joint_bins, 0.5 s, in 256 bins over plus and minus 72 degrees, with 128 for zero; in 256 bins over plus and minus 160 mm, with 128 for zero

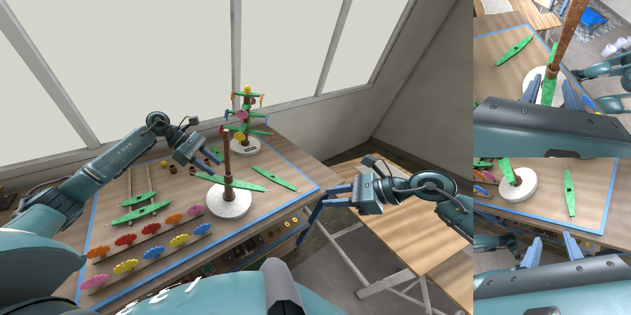R joints 31 58 -33 109 -88 64 -39, 462 -200 121, 25 66 -71, 94 -35 0, 42. L joints 44 47 -35 94 -72 84 -61, 465 167 175, -6 -79 -61, -100 8 0, 42. Torso joints 388. Base. Camera 113 18 526, 75 16 -64, 21 -98 0

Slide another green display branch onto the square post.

128 128 128 128 128 128 128 98 128 128 128 128 128 128 128 96 128 132 116 134
